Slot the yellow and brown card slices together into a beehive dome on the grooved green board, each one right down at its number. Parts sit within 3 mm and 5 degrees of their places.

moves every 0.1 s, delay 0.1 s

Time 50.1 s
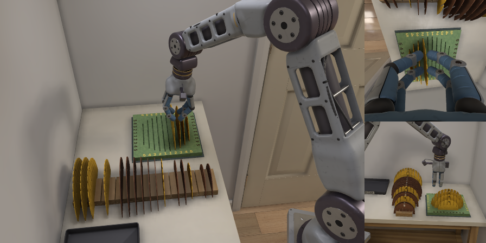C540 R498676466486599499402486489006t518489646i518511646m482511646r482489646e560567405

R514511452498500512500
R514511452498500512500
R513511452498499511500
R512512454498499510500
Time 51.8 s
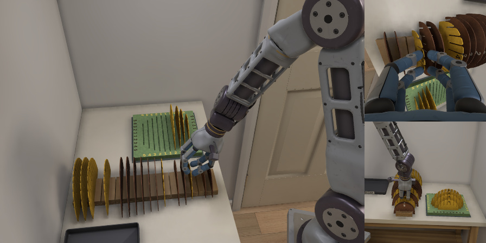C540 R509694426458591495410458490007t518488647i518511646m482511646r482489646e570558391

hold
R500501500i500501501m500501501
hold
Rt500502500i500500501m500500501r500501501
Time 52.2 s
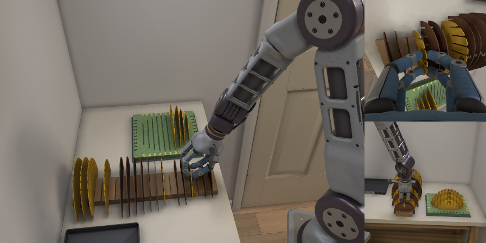C540 R509695426458591495410458490006t518489647i518511646m482511646r482489646e569559392

Rt500505500i500497501m500496501r500504501
Rt500505500i500496500m500495500
R499500500t500505500i500495500m500494500r500506500
Rt500502499i500497498m500496498r500504498
Rt500506496i500491495m500490495r500509495
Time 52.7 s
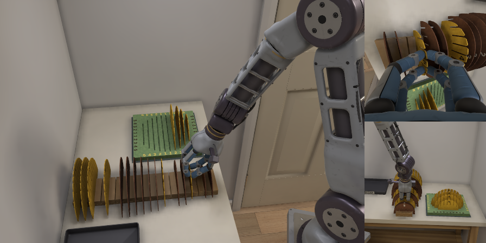C540 R509695426458591495410458489001t518492647i518509647m482509648r482492648e569559392

Rt500510494i500485492m500484491r500515492
Rt500512494i500483492m500483491r500517491
Rt500511495i500484493m500484492r500516492
Ri500485493
R500499500500500499500
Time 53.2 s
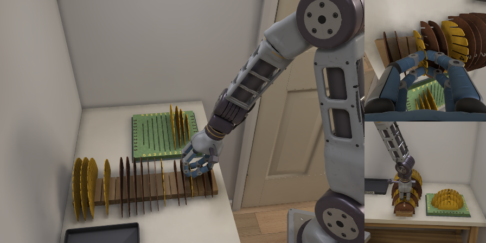C540 R509696426458591495410458489000t518493646i518507646m482507646r482493646e569559392

R499498499500500494500
R498496499501500488500
R497495500502500485500
R497495500503500483500
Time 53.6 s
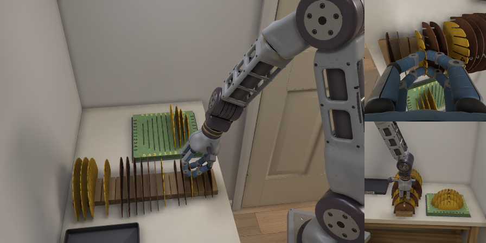C540 R508695426467594495406466489000t518493646i518507646m482507646r482493646e568559390

R497495501503500481500
R497496501503500480500
R498494501502501484500
R499489500501501492500
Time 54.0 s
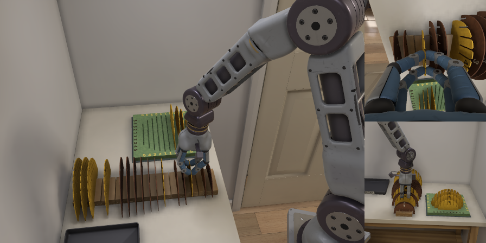C540 R508693426493600499401493488000t518493646i518506645m482506646r482493646e563560388

R500488500
R500493500
hold
hold
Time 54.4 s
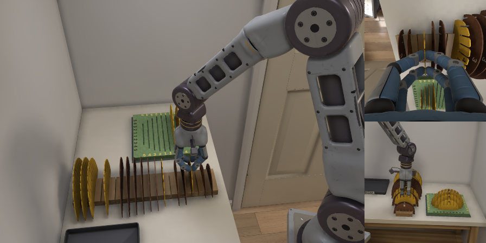C540 R508689426500600500401500489000t518493646i518506645m482506646r482493646e562560387

R500491507
R498481516
R497474526
R495472532499500499500i500487495m500486494
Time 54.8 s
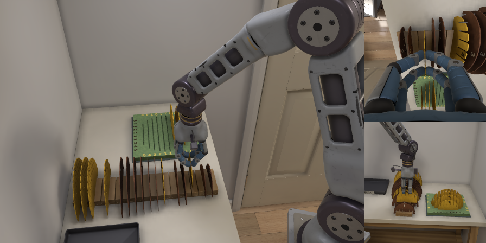C540 R508685429500600500401500489000t518493646i518506645m482506646r482493646e564559387

R489473536
R481479537499500500500
R471489534499499500500
R463499530499499500500
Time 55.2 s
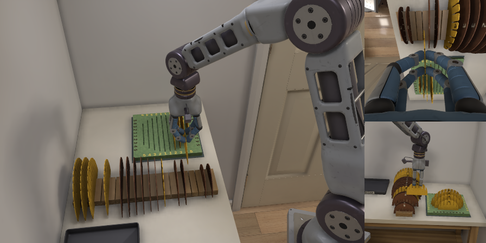C540 R503674444500600498401500489000t518493646i518506646m482506646r482493646e563561392

R458507525499500500500
R457512522499500500500
R458516522499500500500
R460517525
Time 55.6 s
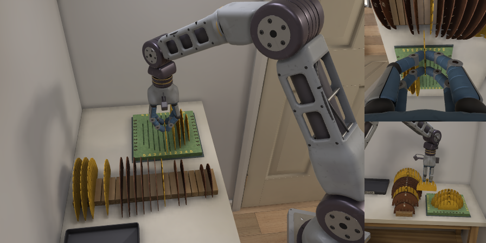C540 R486675455501600496401500488000t518493646i518506646m482506646r482493646e550571403

R465518531499500500500
R471519535
R478518539499500501500
R484516538
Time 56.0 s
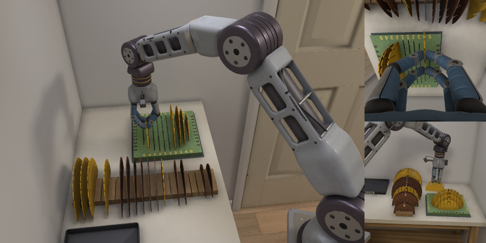C540 R471683468502600494401501488000t518493646i518506646m482506646r482493646e536587414

R491513533t500512494m500487494
R495509524
R499505514
R500502505
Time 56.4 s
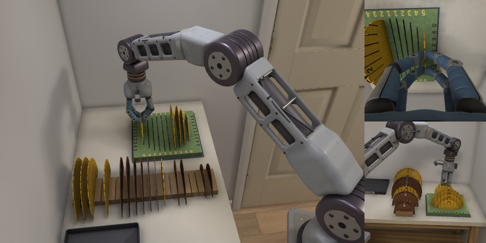C540 R466688482501600494401500488000t518493646i518506646m482506646r482493646e531600424

hold
hold
R500504499
R500508498
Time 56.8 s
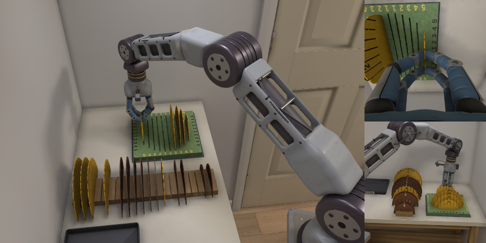C540 R466689483501600494401500488000t518493646i518506646m482506646r482493646e531601424

R500511499
R500509500
R500506503
R500503504
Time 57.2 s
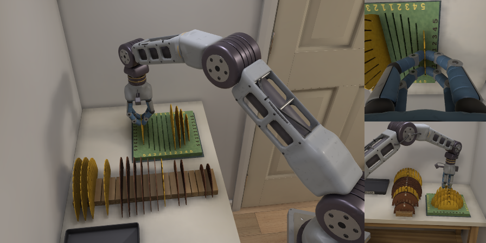C540 R466693483501600494401500488000t518493646i518506646m482506646r482493646e531602425

R500506503501500500500
R500508500503500500500
R501507497503500500500
R502504497503500500500
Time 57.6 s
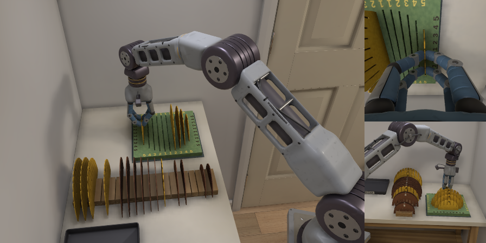C540 R466695483501600495401500488000t519493646i518506646m482506646r482493646e530603425

R502503498
hold
hold
hold
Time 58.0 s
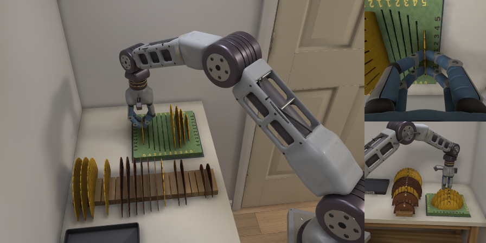C540 R466696483501600498401500488000t519493646i518507646m482506646r482492646e531601423

Rt500506497i500494497m500494497r500508496
Rt501500500i500499500m500499500r500501500
R500500500t500499500i500501500m500501500r500499500
hold
Rt500499500i500501500m500501500r500499500
Ri500501500m500501500
Rt500498500i500502500m500502500r500498500
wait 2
Ri500502500m500502500
Rt500499500r500499500
hold
R500494500m500501501
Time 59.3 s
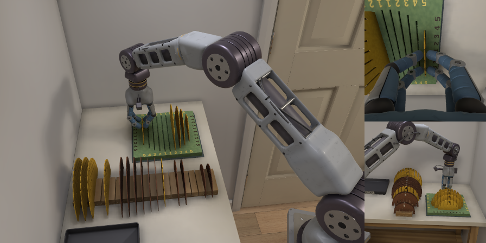C540 R466696483501600498401500488005t519489647i518510646m482510646r482489647e531601423

R500483499
R502473493500500501500i500501500
R506470483500500502500
R511474472499500504500
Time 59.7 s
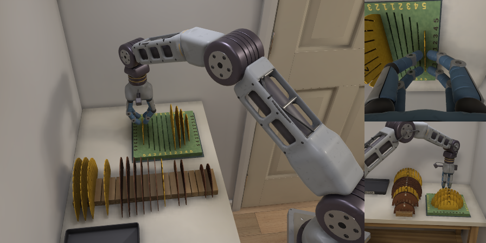C540 R466689481500600498401500488006t519488647i518511646m482511647r482489647e532597422

R515485462499500506500
R517493455499500507500
R517496452500500508500
R518498453500501508500
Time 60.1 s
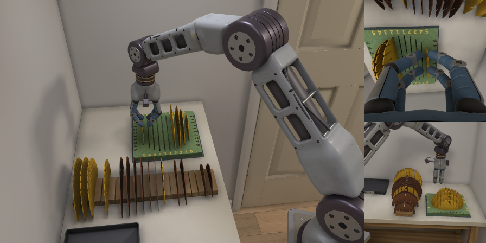C540 R472682466492600497401492488007t519488647i518512646m482511647r482489647e542581411

R518498453499501507500
R518498453499500507500
R518498453499500508500
R518499455499500507500
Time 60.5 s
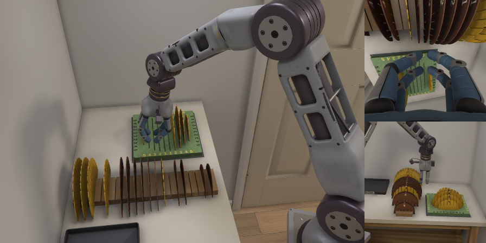C540 R479681446480598497403480489007t519488647i518512646m482511647r482488647e553567398

R516500456499500506500
R513502463499500504500
R510506474
R506508485
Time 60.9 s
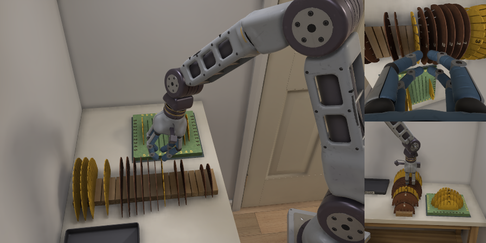C540 R486681428471596497405471489007t519488647i518512646m482511647r482488647e562560387

hold
R500501499
hold
hold
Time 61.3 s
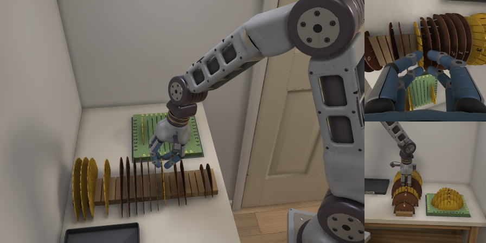C540 R488683424471596496405471489007t519488647i518512646m482511647r482488647e563559386

R500505499
R500509499
R499511499
R499510500
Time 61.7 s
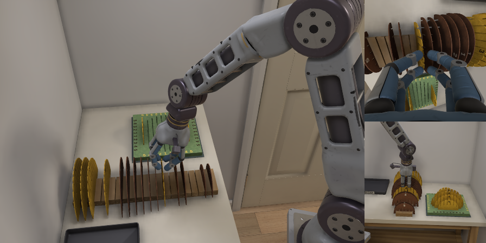C540 R488685423471596496405471489007t519488647i518512646m482511647r482488647e562560387

R500511500
R500510500
R500507500
R500504500
